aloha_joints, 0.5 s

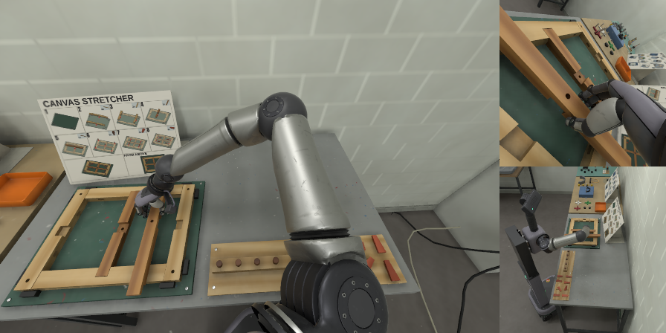R joints 117 36 42 101 -67 -21 -6, 519 -48 49, 0 0 -100, 60 80 -1, 24, tips 15 20 105, 21 57 105, 4 57 105, -10 56 102. Torso joints 773. Base. Head -43 48. Camera 109 -56 586, 49 -46 -74, -68 -73 0
[2.043, 0.627, 0.738, 1.770, -1.173, -0.359, -0.106, 0.29, 0.015, 0.020, 0.105, 0.021, 0.057, 0.105, 0.004, 0.057, 0.105, -0.010, 0.056, 0.102, 0.773, 0.000, 0.000, 0.000, -0.754, 0.839]

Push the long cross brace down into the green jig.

[2.110, 0.654, 0.774, 1.787, -1.119, -0.440, -0.128, 0.11, 0.017, 0.059, 0.086, 0.017, 0.034, 0.096, 0.004, 0.044, 0.100, -0.011, 0.051, 0.100, 0.773, 0.000, 0.000, 0.000, -0.754, 0.839]
